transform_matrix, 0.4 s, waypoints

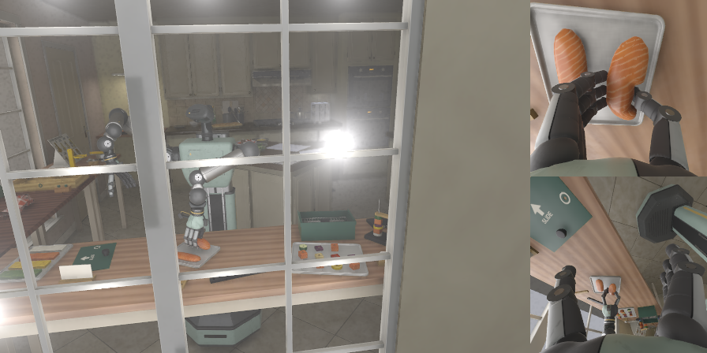R 406 -381 255, 6 22 -97, -97 24 0, 126, tips 0 -75 145, 23 74 147, 0 74 147, -23 74 147. L 585 22 49, -6 -13 -99, -93 36 1, 29, tips 0 23 145, 23 -23 147, 0 -23 146, -23 -22 146. Base. Camera 2067 430 784, -96 -5 -28, -4 100 -3
right matrix: -0.231 -0.971 0.057 0.406 -0.945 0.237 0.223 -0.381 -0.230 -0.002 -0.973 0.255; gripper: 0.126; thumb: 0.000 -0.075 0.145; index: 0.023 0.074 0.147; middle: 0.000 0.074 0.147; ring: -0.023 0.074 0.147
left matrix: -0.358 -0.932 -0.061 0.585 -0.923 0.363 -0.130 0.022 0.143 0.010 -0.990 0.049; gripper: 0.029; thumb: 0.000 0.023 0.145; index: 0.023 -0.023 0.147; middle: 0.000 -0.023 0.146; ring: -0.023 -0.022 0.146
base: 0.000 0.000 0.000

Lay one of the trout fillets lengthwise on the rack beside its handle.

right matrix: -0.230 -0.971 0.057 0.405 -0.946 0.237 0.223 -0.381 -0.230 -0.002 -0.973 0.255
left matrix: -0.394 -0.917 -0.068 0.576 -0.895 0.399 -0.198 0.049 0.209 -0.017 -0.978 0.124; thumb: 0.000 0.024 0.145; index: 0.023 -0.022 0.146; middle: 0.000 -0.023 0.147
